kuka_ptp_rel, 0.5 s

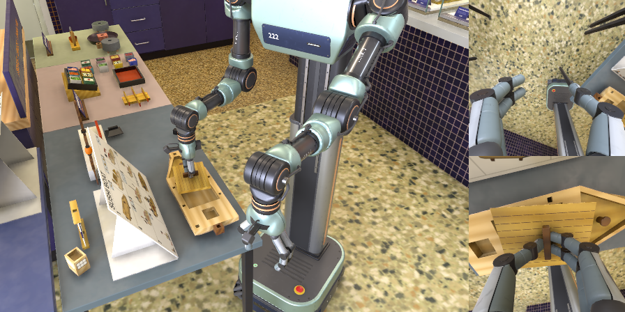R joints -8 2 100 1 -94 129, 369 -258 123, -3 -3 -100, -63 -78 4, 5, tips 0 -11 145, 12 11 146, -12 11 146. L joints 51 0 48 0 -99 90, 657 237 302, 0 0 -100, 0 -100 0, 69, tips 0 44 146, 12 -42 147, -12 -42 147. Torso joints 928. Base. Camera 1178 551 1024, -64 -48 -59, -59 81 -2

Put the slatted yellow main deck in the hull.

R: PTP_REL {A1 1.50, A2 -4.41, A3 -5.09, A4 -4.58, A5 4.04, A6 -9.19}
R: GRIP(0.0)
L: PTP_REL {A1 -0.06, A2 0.03, A3 0.12, A4 0.03, A5 -0.05, A6 -0.02}
L: GRIP(69.6)
